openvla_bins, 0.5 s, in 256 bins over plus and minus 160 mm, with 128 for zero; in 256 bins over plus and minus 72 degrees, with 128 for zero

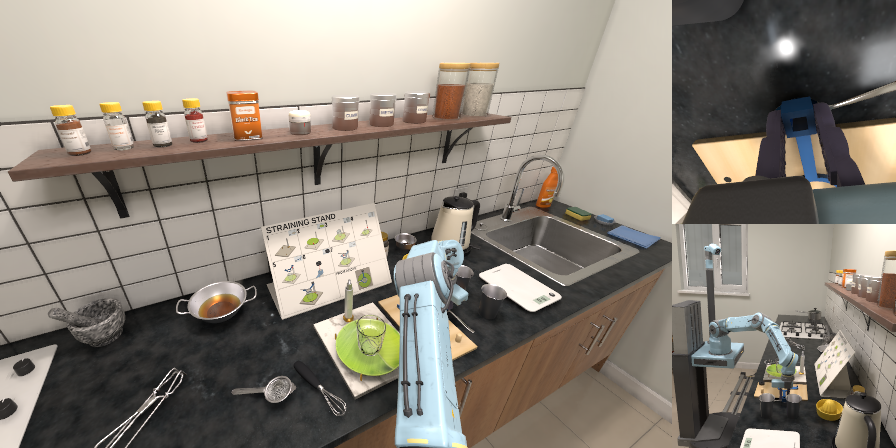R 353 250 1006, 15 83 54, 48 42 -77, 24. Base. Camera 731, 0 -88 -48

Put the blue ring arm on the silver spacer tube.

128 128 128 128 128 128 0 128 128 128
